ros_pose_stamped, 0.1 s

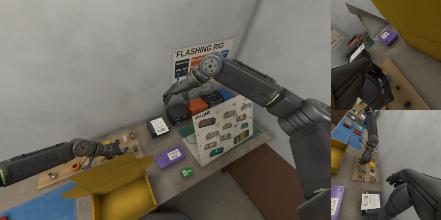R 508 -56 1095, 0 0 -100, 17 99 0, 81, tips 13 -10 103, 18 89 104, 3 90 105, -11 90 102, -24 88 86. L 403 244 815, 0 0 -100, -38 92 0, 0, tips 15 -29 90, 16 -47 91, 6 -37 55, -8 -35 49, -18 -34 44. Base. Camera 135 -1 1454, 69 -1 -72, -2 -100 0
right_pose: {position: {x: 0.5085, y: -0.0565, z: 1.0953}, orientation: {x: 0.085, y: 0.996, z: 0.000, w: 0.001}}
right_gripper: {position: 0.0806}
right_thumb: {thumb_x: 0.0125, thumb_y: -0.0104, thumb_z: 0.1033}
right_index: {index_x: 0.0177, index_y: 0.0891, index_z: 0.1042}
right_middle: {middle_x: 0.0033, middle_y: 0.0897, middle_z: 0.1053}
right_ring: {ring_x: -0.0105, ring_y: 0.0900, ring_z: 0.1022}
right_little: {little_x: -0.0236, little_y: 0.0879, little_z: 0.0857}
left_pose: {position: {x: 0.4029, y: 0.2440, z: 0.8150}, orientation: {x: -0.194, y: 0.981, z: 0.000, w: 0.002}}
left_gripper: {position: 0.0002}
left_thumb: {thumb_x: 0.0150, thumb_y: -0.0294, thumb_z: 0.0904}
left_index: {index_x: 0.0156, index_y: -0.0472, index_z: 0.0915}
left_middle: {middle_x: 0.0056, middle_y: -0.0372, middle_z: 0.0546}
left_ring: {ring_x: -0.0081, ring_y: -0.0347, ring_z: 0.0492}
left_little: {little_x: -0.0182, little_y: -0.0343, little_z: 0.0444}
base: {forward: 0.0000, left: 0.0000, turn_left: 0.000}

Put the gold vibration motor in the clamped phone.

right_pose: {position: {x: 0.5082, y: -0.0564, z: 1.0955}, orientation: {x: 0.085, y: 0.996, z: 0.000, w: 0.001}}
right_thumb: {thumb_x: 0.0125, thumb_y: -0.0103, thumb_z: 0.1033}
right_index: {index_x: 0.0178, index_y: 0.0890, index_z: 0.1043}
right_middle: {middle_x: 0.0033, middle_y: 0.0896, middle_z: 0.1053}
right_ring: {ring_x: -0.0106, ring_y: 0.0899, ring_z: 0.1022}
right_little: {little_x: -0.0237, little_y: 0.0878, little_z: 0.0858}
left_pose: {position: {x: 0.3927, y: 0.2898, z: 0.8673}, orientation: {x: -0.287, y: 0.958, z: 0.000, w: 0.002}}
left_gripper: {position: 0.0000}
left_thumb: {thumb_x: 0.0150, thumb_y: -0.0343, thumb_z: 0.0884}
left_index: {index_x: 0.0164, index_y: -0.0436, index_z: 0.0903}
left_middle: {middle_x: 0.0056, middle_y: -0.0373, middle_z: 0.0546}
left_ring: {ring_x: -0.0081, ring_y: -0.0346, ring_z: 0.0493}
left_little: {little_x: -0.0180, little_y: -0.0341, little_z: 0.0444}
base: {forward: 0.0000, left: 0.0001, turn_left: 0.000}
